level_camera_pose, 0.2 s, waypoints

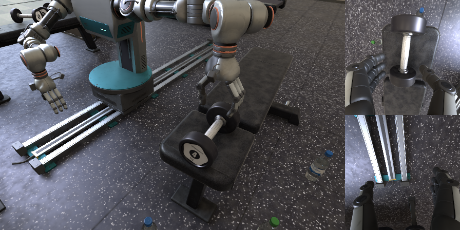R -580 602 813, 0 100 0, 79 0 -61, 126, tips 0 -75 145, 23 74 147, 0 74 147, -23 74 147. L 142 358 490, 2 99 -14, -83 10 55, 76, tips 0 48 145, 23 -46 147, 0 -46 147, -23 -46 147. Base. Camera 935, 1 63 77, 100 -2 0
R355651453500600500579500439126t500500500i500500500m500500500r500500500 L536590372502599486417510555076t500500500i500500500m500500500r500500500 B500500500

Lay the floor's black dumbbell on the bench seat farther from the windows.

R355650453 L535583372502599486417510555077t500501500m500499500 B499500500
